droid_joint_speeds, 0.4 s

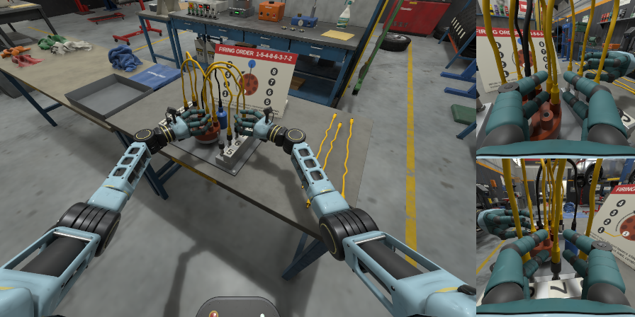R joints 40 1 -14 54 95 -42 5, 706 -10 164, 61 79 -3, 79 -61 0, 21, tips 19 -19 131, 19 19 131, -19 19 131, -19 -19 131. L joints 43 18 -23 49 120 -49 -3, 709 126 163, 60 -80 -1, -80 -60 1, 22, tips 18 19 131, 19 -19 131, -19 -19 131, -19 19 131. Torso joints 753. Base. Head 0 49. Camera 134 1 590, 66 0 -75, 0 -100 0

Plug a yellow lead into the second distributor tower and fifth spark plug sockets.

[-0.29, 0.60, -0.04, 0.84, -0.12, -0.27, 0.72, 0.81, 0.000, 0.000, 0.000, 0.000, 0.000, 0.000, 0.000, 0.000, 0.000, 0.000, 0.000, 0.000, -0.34, 0.66, -0.09, 0.91, 0.01, 0.11, 0.60, 0.80, 0.000, 0.000, 0.000, 0.000, 0.000, 0.000, 0.000, 0.000, 0.000, 0.000, 0.000, 0.000, 0.000, 0.000, 0.000, 0.000, 0.00, 0.00]
